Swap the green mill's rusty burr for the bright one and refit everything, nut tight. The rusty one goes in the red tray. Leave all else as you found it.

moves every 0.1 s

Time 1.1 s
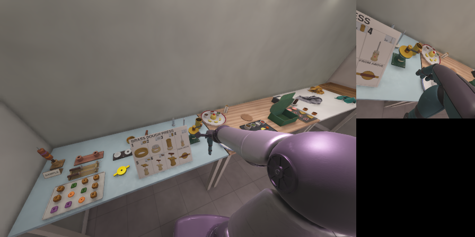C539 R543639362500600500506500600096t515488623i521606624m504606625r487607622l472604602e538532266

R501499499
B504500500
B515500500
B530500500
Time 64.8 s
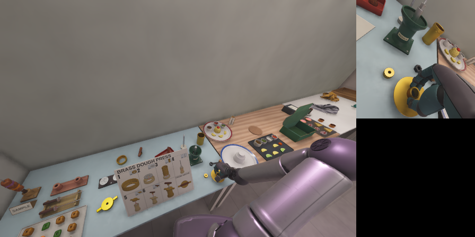C539 R564694344500600500480500598020t516529624i524564625m506564625r490540560l479540554e595563291

R495451504500499500500t501523492i498488496m500488495l500500498
R490443508t502525491i498486496m499487495r500501497l500501498
R484442514500497500500t502527490i498486495m499486494l500501498
R478445519500496500500
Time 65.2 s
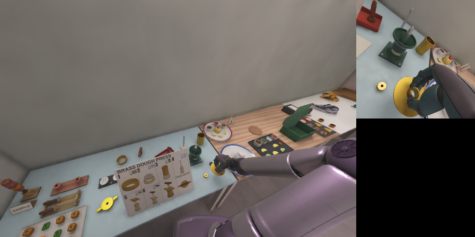C539 R561675348500600500478500598019t516529624i524563625m506563625r490541557l478541552e586550280

R471451526500495500500r500501499l500501499
R466458532500494500500
R460467537500493500500
R457474540500492501500t501527490r499501499
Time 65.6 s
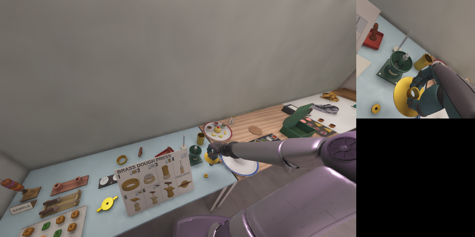C539 R549661360500600500471501596019t516529624i524563625m506563625r490541557l478542551e576543278

R456480542501492501500
R456484541501492501500
R460488537501493500500
R466492532500494500500
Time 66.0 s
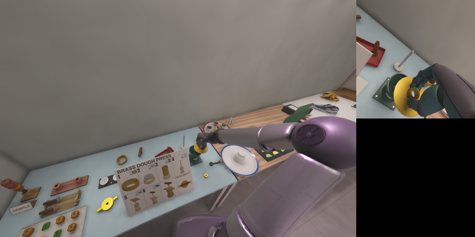C539 R534656374500600500462500592019t515529624i524563625m506563625r490542556l478542551e570544288

R476497522500496500500
R485502514501497500500
R493503506
hold
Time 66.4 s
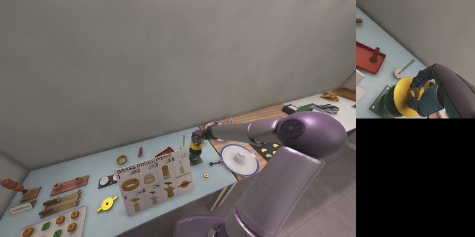C539 R529657379500600500459500591019t515529624i524563625m506563625r490542556l478542551e567545294

hold
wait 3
R501499498
hold
hold
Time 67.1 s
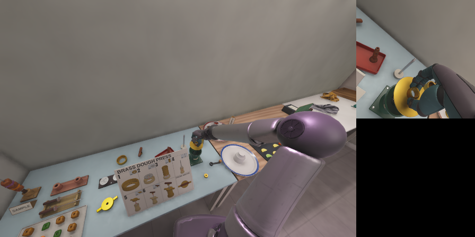C539 R529657379500600500459500591019t515529624i524563625m506563625r490542556l478542551e567545294

hold
R501503499
R501507500
R501515500499500501500
R500521500
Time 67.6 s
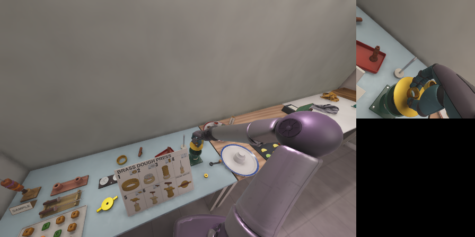C539 R529660379500600500459500591019t515529624i524563625m506563625r490542556l478542551e567547296

R500525499
R500526499
R500522498
R500518499
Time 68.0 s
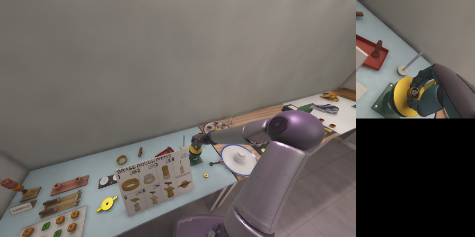C539 R529669379499600499459500591019t515529624i524563625m506563625r490542556l478542551e568550302

R500513499501500500500
R501510499
hold
hold
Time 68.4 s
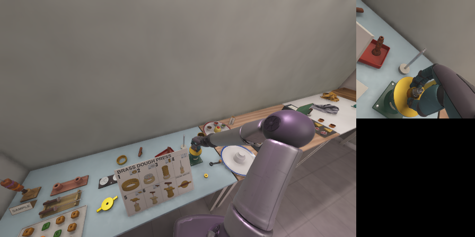C539 R529673379499600500459500591019t515529624i524563625m506563625r490542556l478542551e567552305

hold
R500500499t500521493i498490497m500490496r500501500
Rt500507498i499496499m500497499
Rt500499500i500501500m500501500r500499500
R501498499t500497500i500503500m500503500r500499500
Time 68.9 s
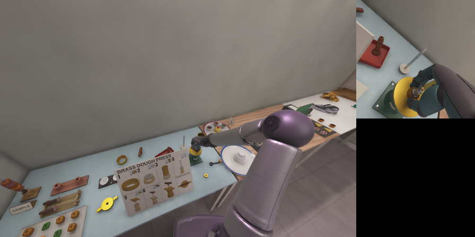C539 R529673379499600500459500591022t515527624i523564625m506564625r490542556l478542551e567552305

R501494499500499500500t500496500i500505500m500505500
R501488499t500492500i500510500m500509500r500500503l501498502
R500477499t500494500i500508500r500499504l501497503
R500468499500500500500i500504500m500504500r500499507l500498505
